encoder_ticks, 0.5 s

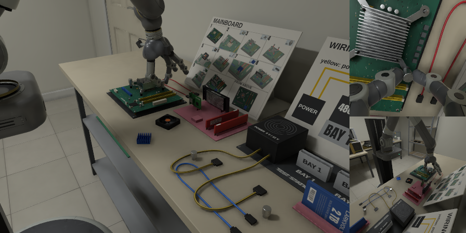R joints -2 30 14 110 -21 36 -3, 601 128 59, 16 5 -99, 95 27 17, 11, tips 0 -19 176, 30 104 172, 0 16 177, -30 105 171. Torso joints 699. Camera 143 -760 434, 44 76 -47, 86 -51 -2
2029,2386,2204,3302,1807,2463,2019,11,0,-19,176,30,104,172,0,16,177,-30,105,171,699

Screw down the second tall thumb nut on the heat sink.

2001,2386,2178,3298,1805,2466,2104,16,0,-22,176,30,105,171,0,19,178,-30,106,171,700
